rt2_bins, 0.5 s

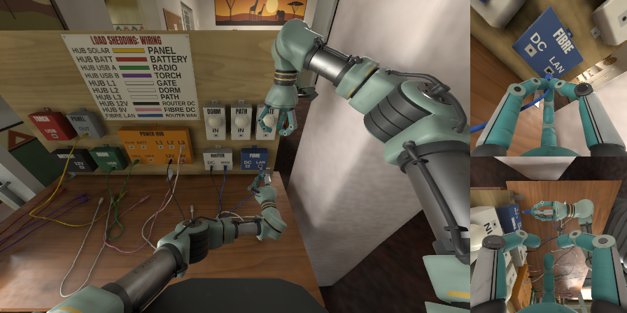R 585 -138 367, 0 -1 -100, -87 50 -1, 30, tips 0 -23 132, 20 11 132, -20 12 133. L 653 -126 97, 100 3 4, -3 -16 99, 2, tips 0 10 145, 7 -4 146, -8 -4 145. Base. Head 0 36. Camera 115 -1 610, 81 0 -59, 0 -100 0

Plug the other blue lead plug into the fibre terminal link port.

0 128 128 128 128 128 128 201 128 128 128 128 128 128 128 128 128 138 126 127 129 126 138 255 128 128 128 128 128 128 128 128 128 128 128 128 128 128
